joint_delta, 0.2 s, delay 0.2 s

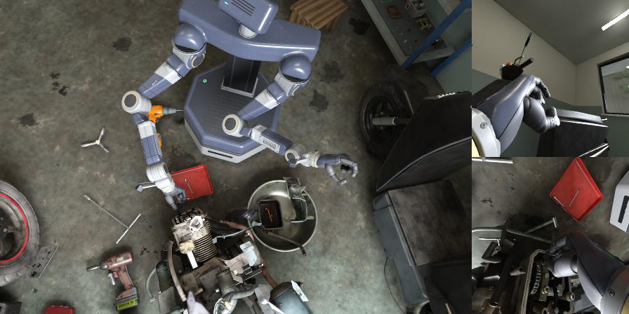R joints 32 65 -85 63 -98 57 -3, 641 -97 293, 70 57 -43, -50 -3 -86, 0, tips 16 44 122, 23 54 124, 5 54 124, -10 43 57, -21 42 52. L joints -40 52 83 113 -35 15 14, 452 483 677, 66 75 4, 41 -31 -86, 12, tips 18 -28 106, 17 -66 108, 6 -43 74, -10 -40 66, -22 -39 60. Torso joints 23. Base. Camera 881 62 1641, -38 1 -92, -24 97 11

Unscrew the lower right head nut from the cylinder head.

R489541345621149431578500t500507497i499496499m500497499r500500500l500500500 L500500500499500500500501t500500500i500500500m500499499r500500500l500500500 B500500500
